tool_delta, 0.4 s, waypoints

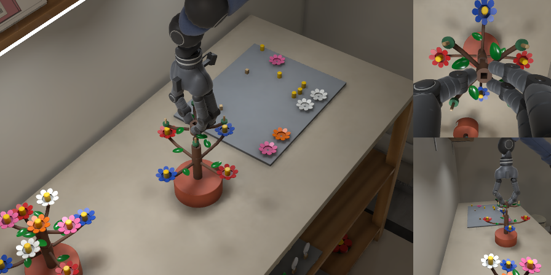R -64 1141 1193, 2 100 -2, 71 -3 -70, 16, tips 0 -20 177, 15 19 178, -15 18 178. Base. Camera 1390, -2 71 70, 100 3 0

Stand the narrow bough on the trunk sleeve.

R500500518500500500485t500506498i500496499m500496499 B500500500
